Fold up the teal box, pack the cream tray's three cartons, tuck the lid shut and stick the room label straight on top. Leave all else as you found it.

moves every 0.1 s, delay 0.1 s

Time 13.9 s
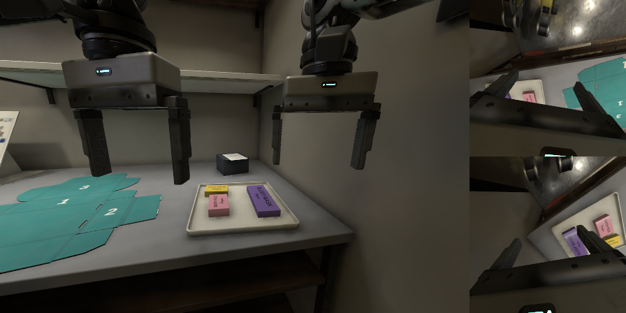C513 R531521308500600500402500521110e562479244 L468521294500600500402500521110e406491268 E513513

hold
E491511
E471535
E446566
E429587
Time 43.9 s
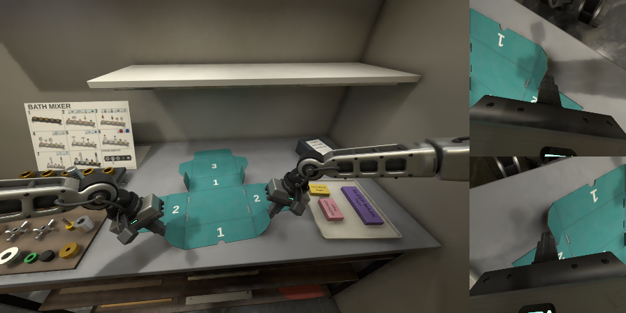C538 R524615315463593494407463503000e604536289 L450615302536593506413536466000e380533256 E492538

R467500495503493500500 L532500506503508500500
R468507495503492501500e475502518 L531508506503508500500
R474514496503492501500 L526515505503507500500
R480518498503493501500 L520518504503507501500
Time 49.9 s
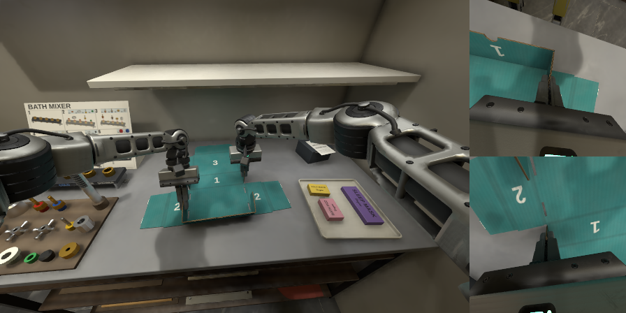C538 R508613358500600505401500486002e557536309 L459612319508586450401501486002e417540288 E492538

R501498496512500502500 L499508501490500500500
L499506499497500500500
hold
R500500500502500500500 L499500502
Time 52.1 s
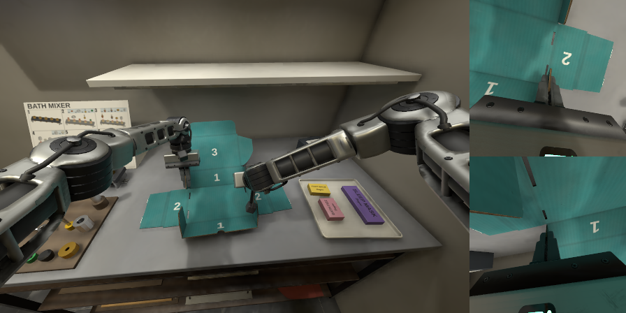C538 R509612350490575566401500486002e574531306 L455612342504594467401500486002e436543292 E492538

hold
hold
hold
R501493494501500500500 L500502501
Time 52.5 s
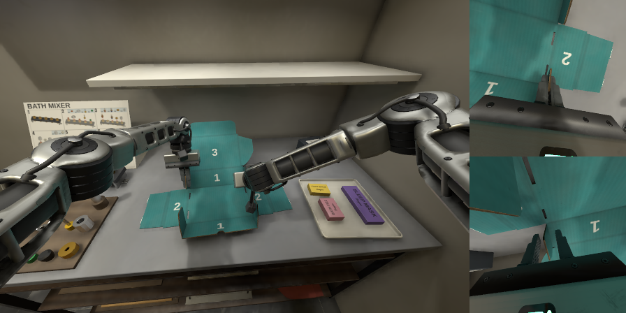C538 R509612350490574566401500486030e574531306 L455612342504594467401500486002e436544292 E492538

R503481483503500500500 L500504501499500500500
R505481472505500501500 L500506501
R506494464505500501500 L500507501499500500500e530514499
R506509460 L500505501499500500500e532513497
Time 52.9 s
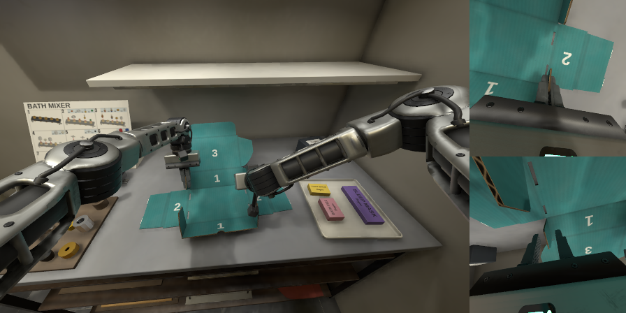C538 R510606343490571569401500485030e577529305 L455613342505594465401500486002e440546292 E492538

R506518460501500500500 Le518506498
R504527469500500500496
R502533485499500500500
R500528500498500500500
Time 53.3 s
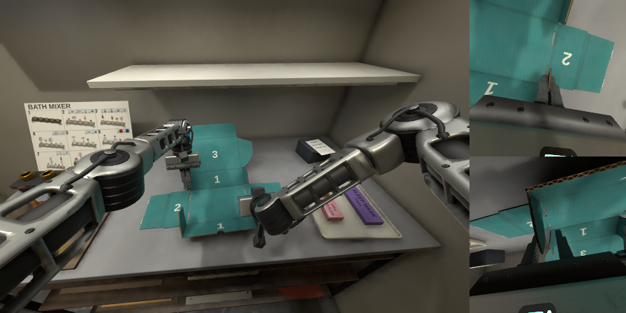C538 R513613328489569571401500485030e577536305 L455614342505593464401500486002e448549291 E492538

R498512510
R498499516
R498496520499500499500
R498497521497500499500
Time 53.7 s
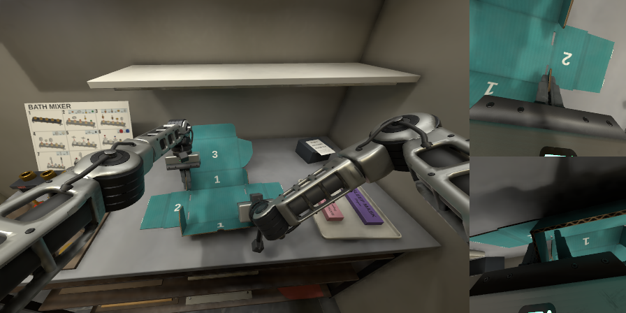C538 R512620330489571570401499485026e576540305 L455614342505593464401500486002e448549291 E492538

R497499522496500499500
R497501523496500500500
R497504522496500500500
R498505519497500499500 L500504503502501501500e487496502
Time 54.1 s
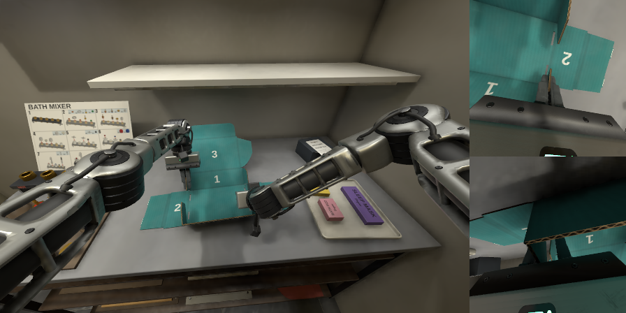C538 R511618338490575566401500485026e576536306 L455614342505593464401500485002e448549291 E492538

R499506514497500499500 L499505504504501502500e468487502
R500508510 L499505500506501501500e453480500
R500508509498500500500 L499505497508500501500
R499508508498500500500 L500505497508500501500
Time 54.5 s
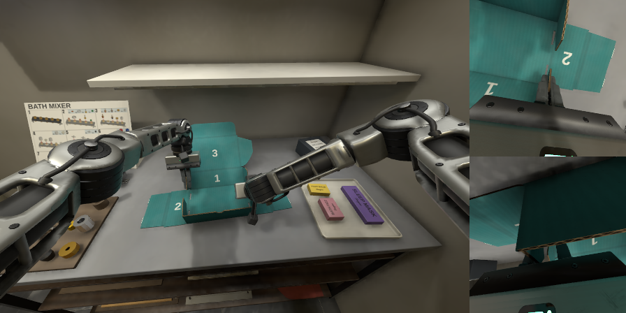C538 R510619344491578562401500485026e574535306 L455614343504595469401500486002e437544292 E492538

R499507507 L500505497509500502500
L500506497513500503500
R500503502500500500500 L500506496517500503500
L499507495519500503500
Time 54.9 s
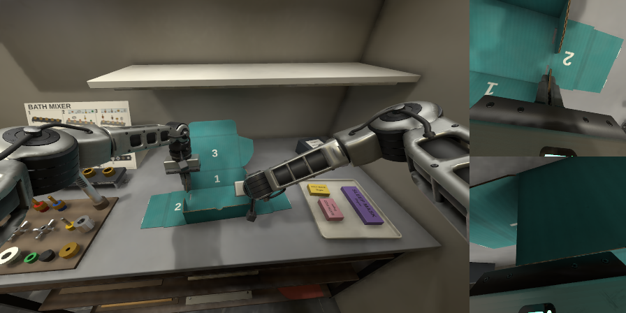C538 R510621346491579560401500485026e573535306 L455615341502599483401500485002e424538290 E492538

L499507495519500503500
L499507495518500503500
L499507496518500503500
L499507496518500503500
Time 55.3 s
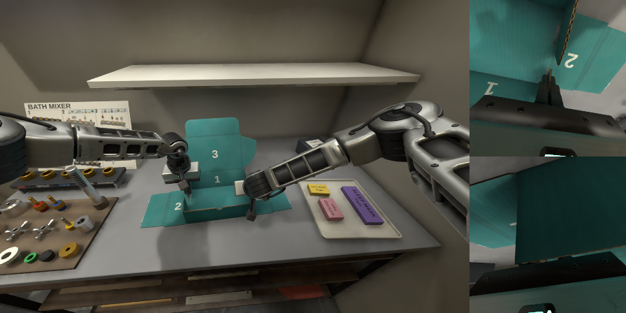C538 R510621346491580560401500485026e573535306 L456618339498599511401500486002e413530286 E492538

L499507496518500503500e490499495
L499507497518500503500e489509495
L500506498516500503500e490515496
L500503499509500502500
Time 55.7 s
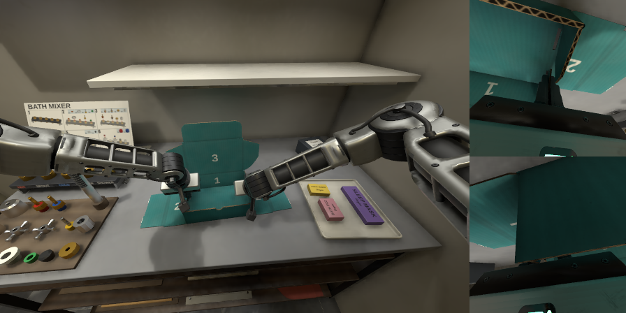C538 R510621347491580560401500485026e573535306 L456620338494593537401500486002e409529284 E492538

L500501500503500501500
hold
R501503500501500500474
hold
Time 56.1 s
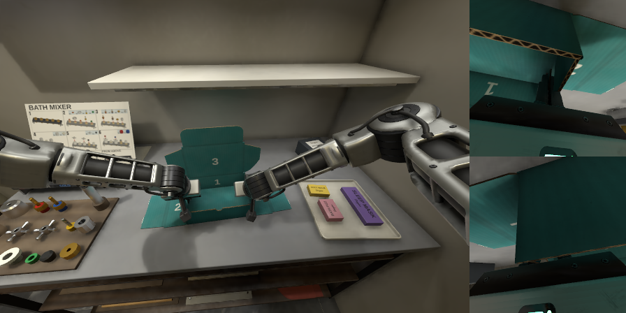C538 R510622346491580560401500485026e573536306 L456622337493589544401500486002e407533283 E492538

hold
hold
R501505499
hold
R501506499500500500500
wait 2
L500501501501500500524
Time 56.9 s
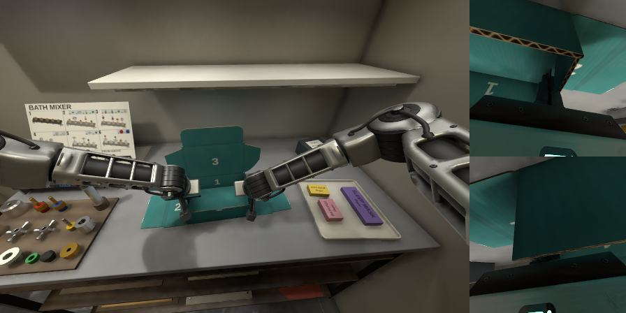C538 R510622347491579560401500485003e573536306 L456622338493589544401499486002e407533283 E492538

hold
hold
hold
L501494498498499500500
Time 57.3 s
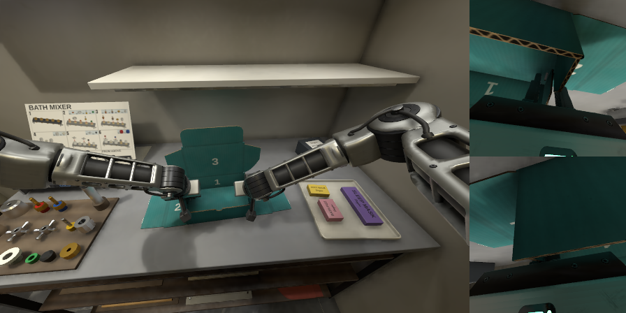C538 R510622347491579560401500486003e573536306 L456622338493589545401500486026e407533283 E492538

L502477492492498498500
L500463487487496496497
L494463485485495495500
L487471485484495494488
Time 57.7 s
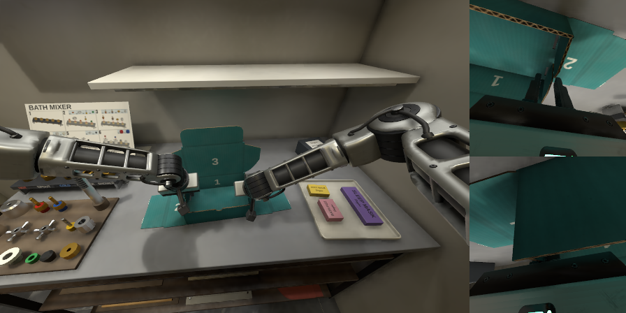C538 R510622347491579560401500486003e573536306 L456613334495593536402501482025e405527282 E492538

L477483487485495492500
L468493489486495490493
L462501491486495490500
L460505492487495490495
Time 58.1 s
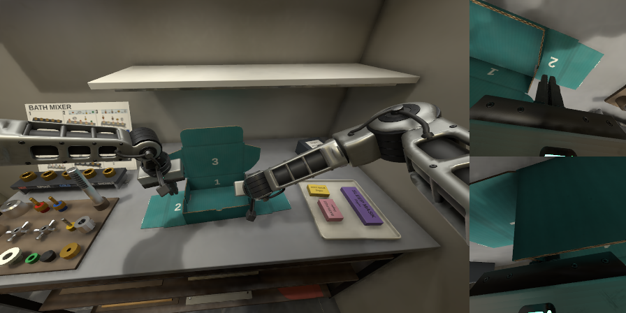C538 R510622347491579560401500486003e573536306 L447605329504599515404508474003e396524274 E492538

R501506499499500503500 L458510492491495491500
R501506499499500505500 L457514493495495492500
R501506499499500506500 L457518493498495493500
R501506499499499505500 L461523494500495494500
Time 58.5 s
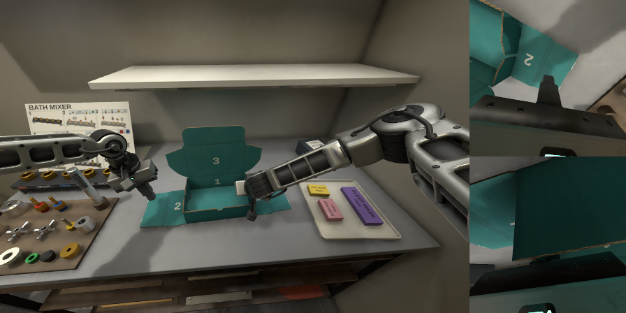C538 R510622347488579560401496486003e574536306 L429608325517599502408517466000e386530265 E492538

R501506499499499504500 L471532496500496496500
L483535498500498498500
L493523500500499499500e501506501
Le501501502
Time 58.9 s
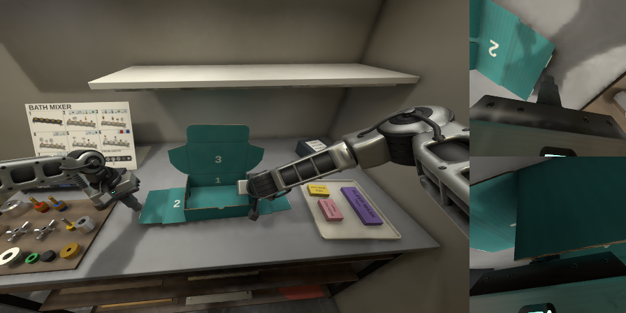C538 R510622347484579559401491485003e577537305 L417620323524597503411523461000e382537259 E492538

hold
hold
L508500502500500499500
R500506499500500500500 L515500502500500498500
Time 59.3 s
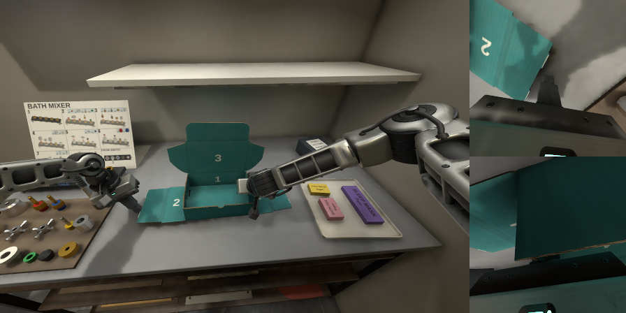C538 R510620347484579559401492485003e577536305 L416621323524597504411523461000e382536260 E492538

R500506499500500498500 L514496502500500496500
R500506499500500496500 L508491502501500494510
R500506499500500495500 L509483502502500491507
R498506498500499496500 L513477502502501490510
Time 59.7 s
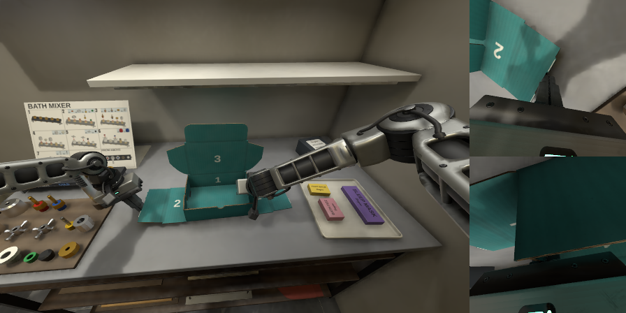C538 R511620347488579560401496486003e576535306 L420619323529596504413528460008e382536260 E492538

R498506498500499498500 L514474501502501490500
R499506498500500499500 L515475501502502489533
L519479502502502488500
L522485502503502488523e499500499
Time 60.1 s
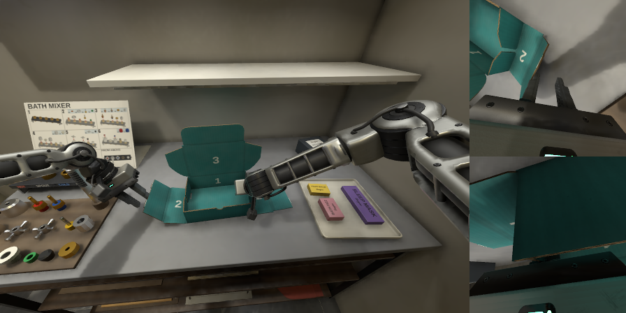C538 R510620347491579560401500486003e573535306 L426609324543590506417542463037e379536256 E492538

L525493502503502488500
L527500502503502489518
L527505502503503491500
L526506504504503493504
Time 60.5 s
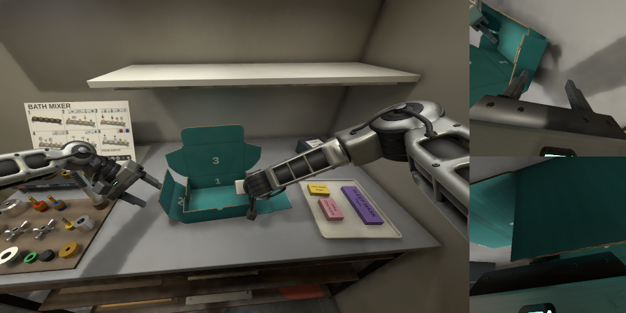C538 R510621347491579560401500486003e573535306 L436605324558581509425557468078e379538256 E492538

L525506505504504496500
L525505506505504500492
L523503507507504503500
L521501508509505506484
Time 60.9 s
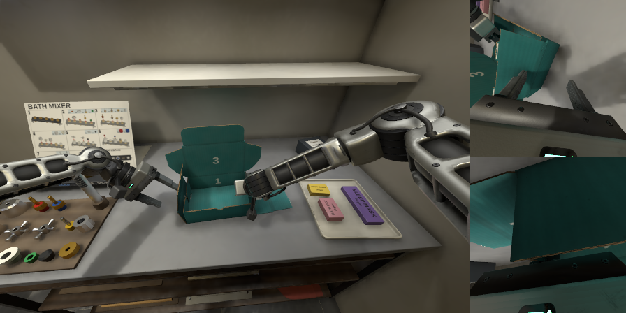C538 R510621347492579560401500486003e573535306 L446607326563577511427564476074e382541259 E492538

L520500508510504511500
L520499507510503515490e512478518
L521498508510502517500
L519501508509501518500
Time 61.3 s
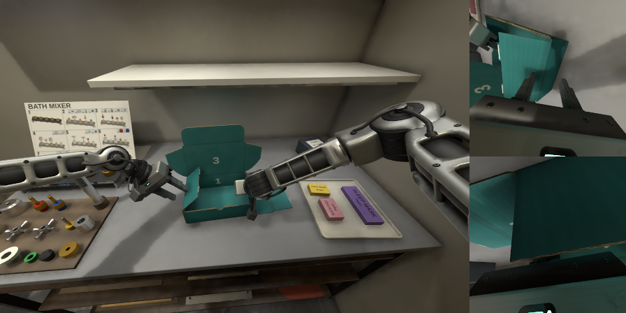C538 R511621347491579560401500486003e574535306 L455607329552583518417555488047e386536265 E492538

L515505508508500518500
L509507507507499518500
L504508507507497517500
L501509507508495517500
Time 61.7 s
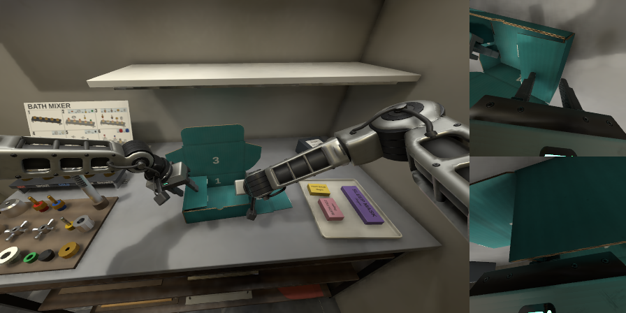C538 R510620347492579561401500486003e573535306 L461607332530591528406532495048e395526274 E492538

L499510507508494516497
L498510507508494515500
L497510507508494514500
L497511508507495512500
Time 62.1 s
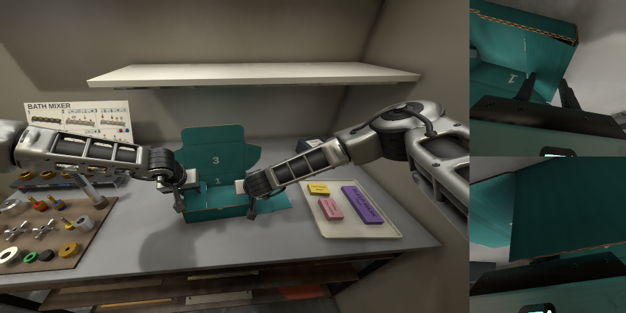C538 R510620347492579561401500486003e573535306 L461611334506591540401511490045e405523281 E492538

L496513507504496508500
L494515505501498503495e502513503
L492517504
L490519502
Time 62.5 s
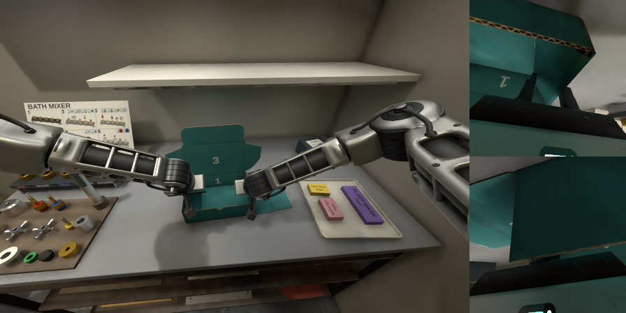C538 R510621347492579561401500486003e573535306 L460615337493588546401500485040e410527285 E492538

L490512500
L490503499e490506495
L488498499500499502500e489504494
Re498501501 L487497499e491504495
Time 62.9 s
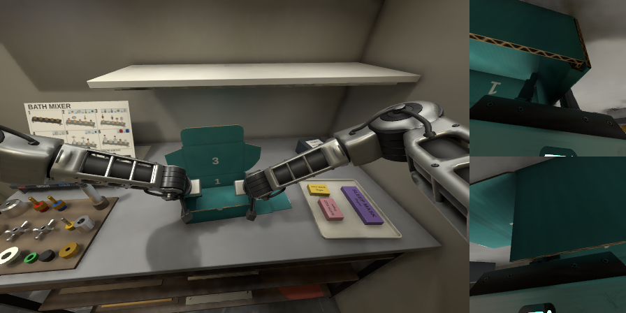C538 R510621347491579560401500486003e573535306 L457620337494589546401501485041e408531283 E492538

L487495500500498503500e493500496
L485495500500498504500
L484497499499498504500
L483498498499498504500
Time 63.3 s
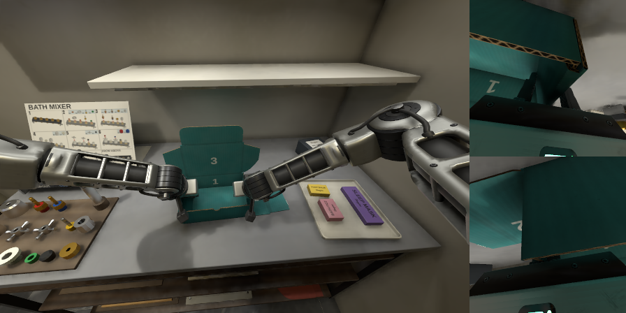C538 R508621346488579560401498484003e572535306 L454619336492588546401499485043e405532282 E492538

L484498498499498504500
L485498499499498504500
L487499499499498504500
L489499499500498504500
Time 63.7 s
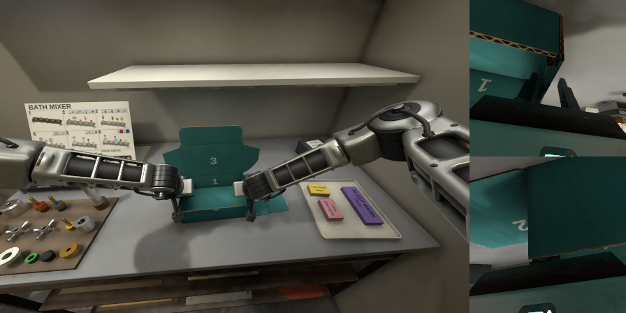C538 R508621346488579560401498483003e573535306 L449618336488588545402495483042e403531281 E492538

hold
L490501500
L493505500505497504500
L496508501510496505506
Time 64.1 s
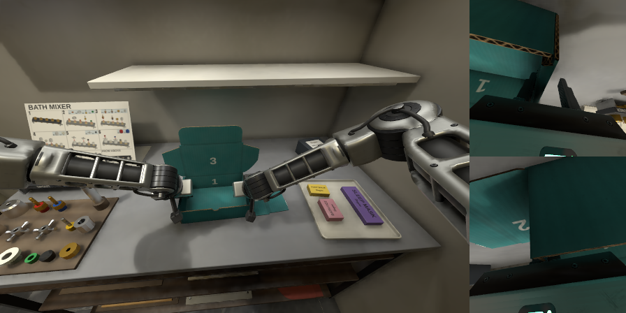C538 R508621346487579560402498483003e573535306 L449618335487588546402494484044e403530281 E492538

L500508501511497505500
L503506501510498504500
L504507500
L503508500503499501510
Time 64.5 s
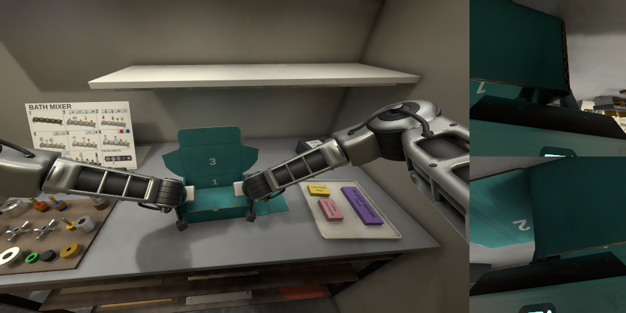C538 R509621346489579560401499483003e572535307 L450620336481580557402492480040e406535283 E492538

L503510500
L503511499501500501490
L503511499
hold
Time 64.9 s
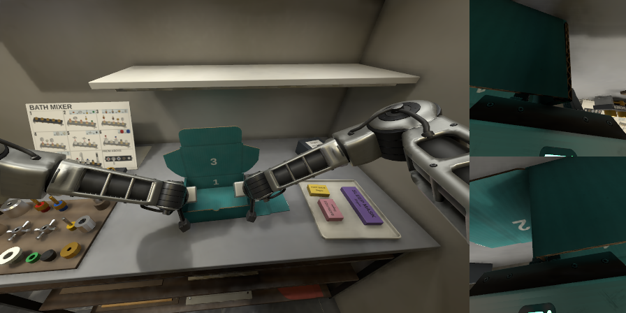C538 R509622346489579560401499484003e573535307 L451621337482579558402493479041e406536283 E492538

hold
L508504503502505497490
L513498505503509494460
L508497505504506496500
